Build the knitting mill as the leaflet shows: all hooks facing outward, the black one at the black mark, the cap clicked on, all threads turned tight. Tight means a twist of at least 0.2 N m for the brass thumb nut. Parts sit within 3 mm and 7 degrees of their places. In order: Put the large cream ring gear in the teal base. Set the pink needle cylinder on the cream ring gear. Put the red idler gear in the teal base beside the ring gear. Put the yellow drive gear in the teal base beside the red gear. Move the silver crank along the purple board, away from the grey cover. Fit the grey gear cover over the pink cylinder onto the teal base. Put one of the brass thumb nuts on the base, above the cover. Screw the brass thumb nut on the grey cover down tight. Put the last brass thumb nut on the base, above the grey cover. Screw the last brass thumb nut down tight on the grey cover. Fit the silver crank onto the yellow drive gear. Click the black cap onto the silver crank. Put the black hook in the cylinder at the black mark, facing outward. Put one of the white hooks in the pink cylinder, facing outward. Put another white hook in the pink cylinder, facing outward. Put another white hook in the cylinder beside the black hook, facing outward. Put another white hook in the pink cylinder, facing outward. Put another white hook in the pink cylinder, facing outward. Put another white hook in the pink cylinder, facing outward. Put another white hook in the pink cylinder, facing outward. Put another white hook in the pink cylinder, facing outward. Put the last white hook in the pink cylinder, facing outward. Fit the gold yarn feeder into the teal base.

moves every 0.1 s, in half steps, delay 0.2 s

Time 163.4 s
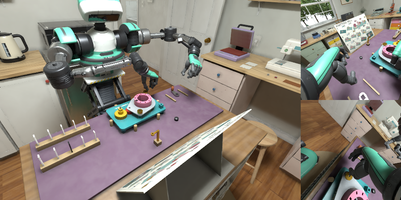C535 R507617445499600499568502573031t504530621i524577625m506577625r490540566l478539560e417579394 L558596443464588470477523595030t515484607i516422608m506457574r490460566l479461560e547567556

R526510479t506469499
R519512465t506473499
R509512455t503476498
R501506452t499477498
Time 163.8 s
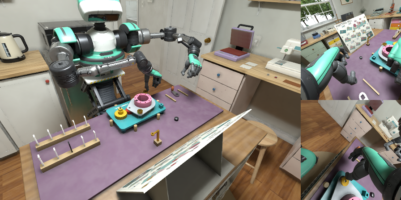C535 R511617447498600498568502573047t513514624i524577625m506577625r490540566l478539560e422579396 L557596443464588470477523595030t515484607i516422608m506457574r490460566l479461560e547567556

R497496454t495476497
R477490455t492476498
R444486452t491476498
R431498462t496486499e429484473
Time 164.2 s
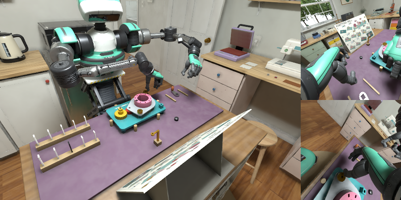C535 R513616442498600499569502572040t520521624i524577625m506577625r490540566l478539560e422579396 L558597444464588470477523595030t515484607i516422608m506457574r490460566l479461560e547567556

R462496481t500512501e454484483
Rt501517502
hold
hold
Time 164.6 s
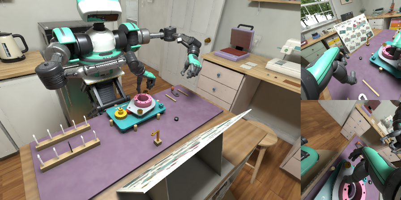C535 R502614436499600499569502572055t513506624i524577625m506577625r490540566l478539560e412578392 L557596442464588470478523595030t515484607i516422608m506457574r490460566l479461560e547567555

hold
hold
R499502497
hold
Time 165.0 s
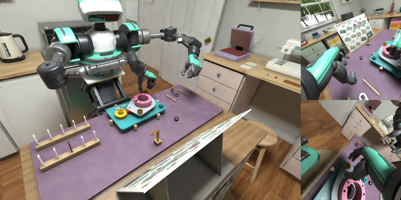C535 R503614436498600499569502573046t514516625i524577625m506577625r490540566l478539560e412578392 L557596443464588470477523595030t515484607i516422608m506457574r490460566l479461560e547567556

hold
hold
hold
hold
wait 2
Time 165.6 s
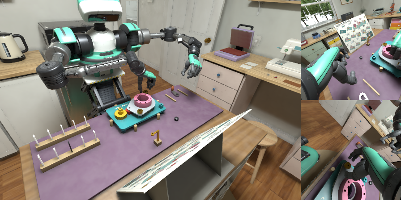C535 R502614436498600499569502573045t514516625i524577625m506577625r490540566l478539560e412578392 L557596443464588470477523595030t515484607i516422608m506457574r490460566l479461560e547567556

hold
hold
R504504498
hold
hold
R504502498
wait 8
R508512503
R514520507
R516522511
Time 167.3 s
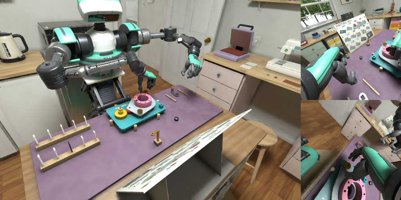C535 R503614436498600499569502573045t514516625i524577625m506577625r490540566l478539560e412578392 L557596443464588470477523595030t515484607i516422608m506457574r490460566l479461560e547567556

R515516513
R509510518
R503506524t501501500
R507504529
